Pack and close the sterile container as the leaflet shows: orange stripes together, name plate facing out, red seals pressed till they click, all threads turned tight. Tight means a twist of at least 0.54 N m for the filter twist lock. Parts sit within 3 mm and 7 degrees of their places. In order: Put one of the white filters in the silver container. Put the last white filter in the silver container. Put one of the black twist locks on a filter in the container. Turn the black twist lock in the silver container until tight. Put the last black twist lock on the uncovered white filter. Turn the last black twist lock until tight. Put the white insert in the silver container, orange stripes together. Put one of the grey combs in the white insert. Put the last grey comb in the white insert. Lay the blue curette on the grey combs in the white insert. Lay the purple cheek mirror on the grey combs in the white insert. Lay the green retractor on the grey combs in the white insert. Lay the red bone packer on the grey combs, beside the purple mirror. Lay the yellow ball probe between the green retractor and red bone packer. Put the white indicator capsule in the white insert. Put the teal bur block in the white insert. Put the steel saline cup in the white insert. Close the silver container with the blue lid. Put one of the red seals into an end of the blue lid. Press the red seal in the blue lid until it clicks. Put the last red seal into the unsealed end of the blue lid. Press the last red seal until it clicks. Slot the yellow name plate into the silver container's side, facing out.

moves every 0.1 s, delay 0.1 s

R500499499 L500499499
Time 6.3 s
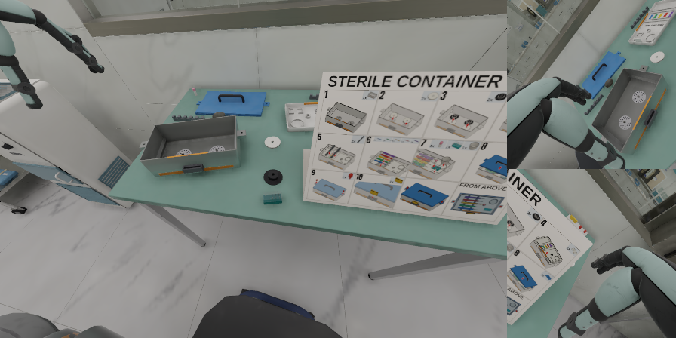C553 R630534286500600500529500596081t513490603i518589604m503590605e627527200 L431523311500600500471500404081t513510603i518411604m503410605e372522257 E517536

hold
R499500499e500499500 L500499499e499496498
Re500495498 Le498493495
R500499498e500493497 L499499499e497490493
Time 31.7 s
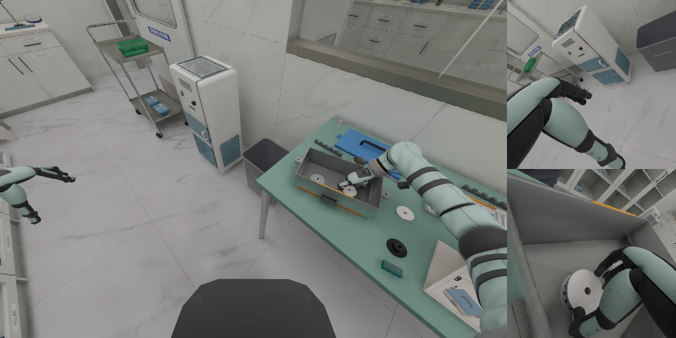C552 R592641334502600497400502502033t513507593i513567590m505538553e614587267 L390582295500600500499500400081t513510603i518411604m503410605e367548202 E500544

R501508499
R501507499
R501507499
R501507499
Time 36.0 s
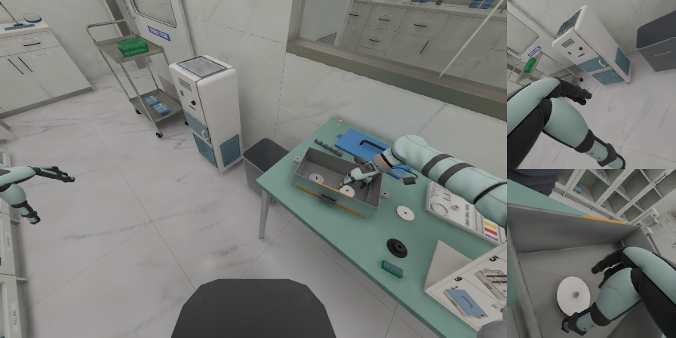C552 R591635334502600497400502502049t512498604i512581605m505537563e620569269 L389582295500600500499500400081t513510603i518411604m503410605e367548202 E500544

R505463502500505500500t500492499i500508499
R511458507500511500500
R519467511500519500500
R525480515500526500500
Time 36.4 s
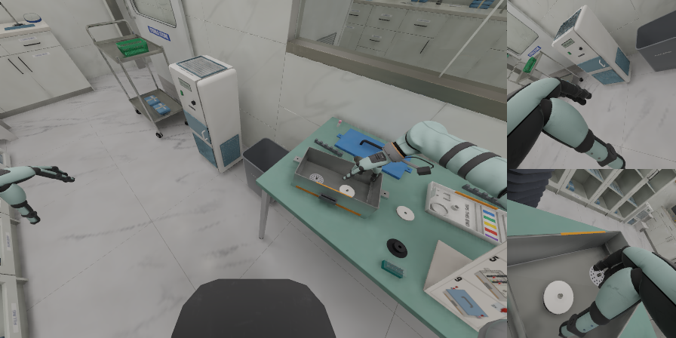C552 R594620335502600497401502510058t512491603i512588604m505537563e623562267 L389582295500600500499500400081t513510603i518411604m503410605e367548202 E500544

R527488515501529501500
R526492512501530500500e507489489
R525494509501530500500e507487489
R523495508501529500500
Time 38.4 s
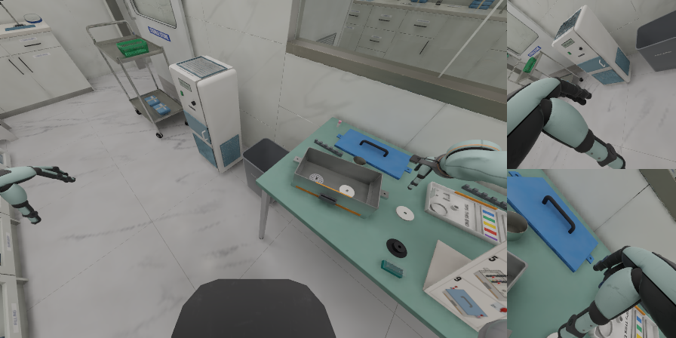C552 R634614329500600501570500571060t512490603i512588604m505537563e632539245 L389582295500600500499500400081t513510603i518411604m503410605e367548202 E500544

R505511469499530500500
R504518468499529500500
R503532477499520500500
R501542489499509500500
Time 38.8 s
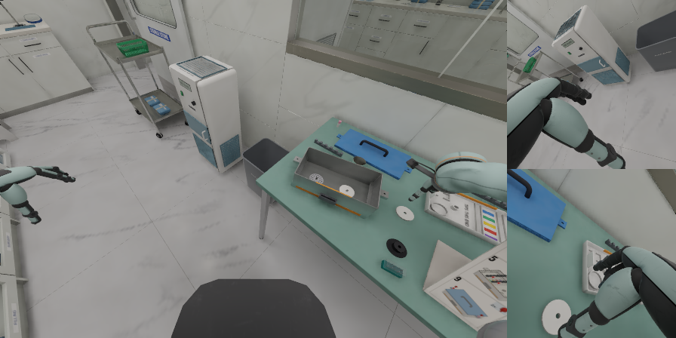C552 R636620316500600501594499533060t512490603i512588604m505537563e632539245 L389582295500600500499500400081t513510603i518411604m503410605e367548202 E500544

R500538495500503500500e499520512
R500527498500501500500
R500512499
R500502499
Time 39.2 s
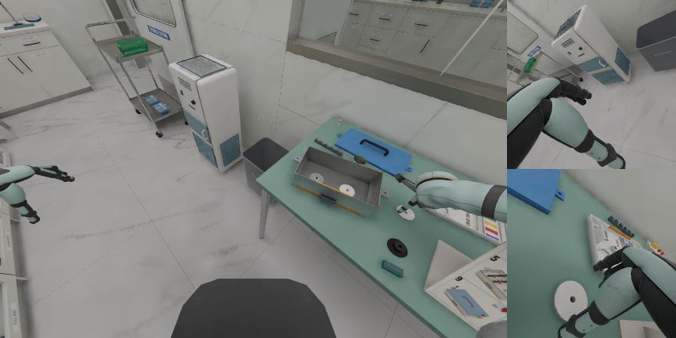C552 R636635312500600500597500525060t512490603i512588604m505537563e631547249 L389582295500600500499500400081t513510603i518411604m503410605e367548202 E500544

hold
hold
hold
hold
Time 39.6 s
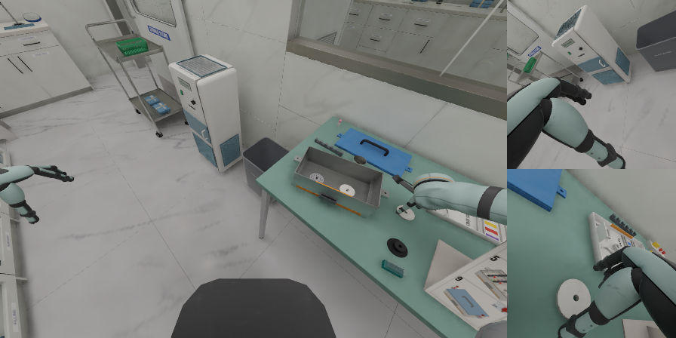C552 R636636313500600500597500525060t512490603i512588604m505537563e632548249 L389582295500600500499500400081t513510603i518411604m503410605e367548202 E500544

hold
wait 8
R499505498
R499510497500500501500t500507501i500497501
R500510498t500510498i500495501
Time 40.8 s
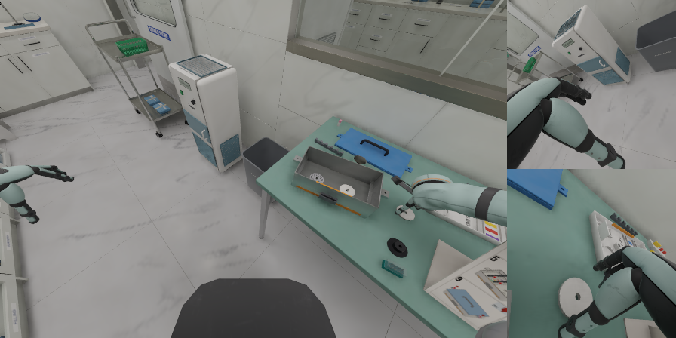C552 R636638312500600500597500525059t512490603i512588604m505537563e632548249 L389582295500600500499500400081t513510603i518411604m503410605e367548202 E500544

R500508499i500495501
R500507499t500506495i500496499
R500506499t500504495
R500504499t500505494
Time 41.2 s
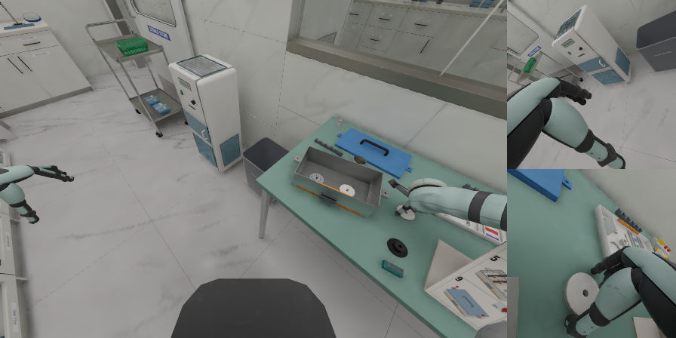C552 R636642312500600500597500525045t513501600i512581606m505537563e631551250 L389582295500600500499500400081t513510603i518411604m503410605e367548202 E500544

R500505499t500505493i500495494
R500505499t500506493i500494494
R500506499t500505496i500492495
R500505499t500505498i500492495
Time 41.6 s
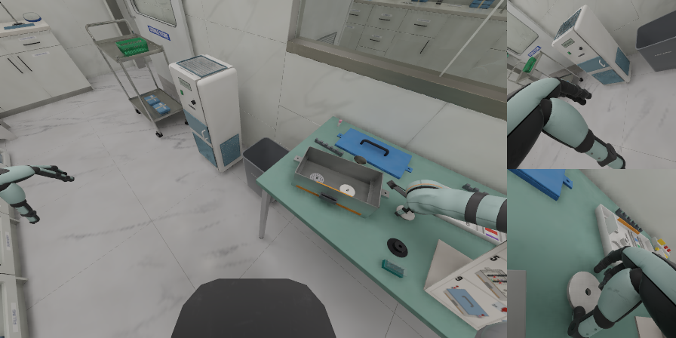C552 R636643312501600500597499525037t513508592i512580599m505537563e631552251 L389582295500600500499500400081t513510603i518411604m503410605e367548202 E500544

R499504498t501504499i501491495
R499504498t501504499i501491495
Rt500502500i501497501
Rt500504499i501495502m500500499
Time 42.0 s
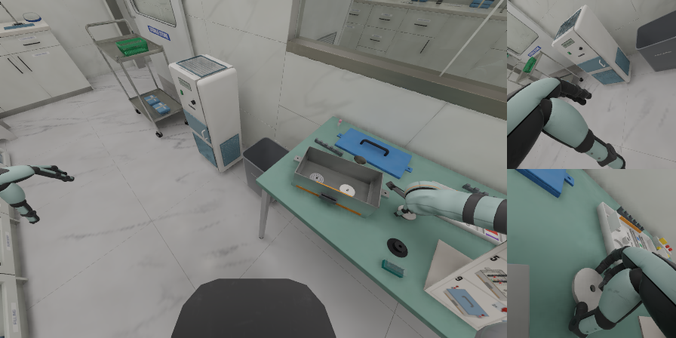C552 R636644312500600500597500525031t514512591i512575592m505537563e631553251 L389582295500600500499500400081t513510603i518411604m503410605e367548202 E500544

Rt500507499i501492502m500500497
Rt500508499i501490501
R500501499m500500497
R500500499m500500497
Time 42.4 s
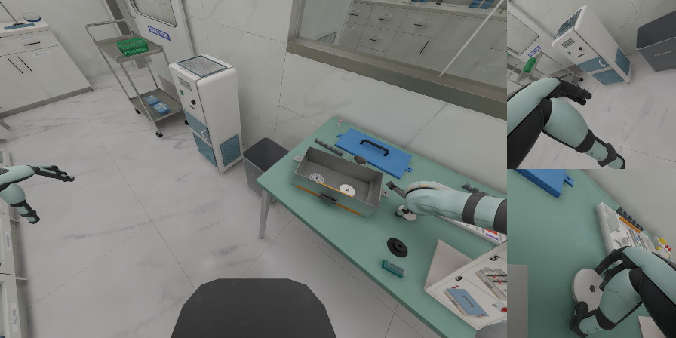C552 R637644312500600500597499525031t513512591i512574594m505537560e631553251 L390582295500600500499500400081t513510603i518411604m503410605e367548202 E500544

R499499499
R499499499
R500498499m500500497
R500497499
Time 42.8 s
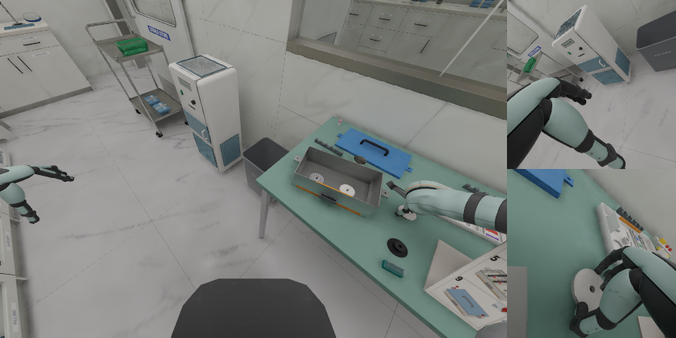C552 R636644312500600500597500525031t513512591i512574595m505537557e631553251 L389582295500600500499500400081t513510603i518411604m503410605e367548202 E500544

R500497499
R500495499i501491499m500500498
R500494499i501493499m500501498
R500495500
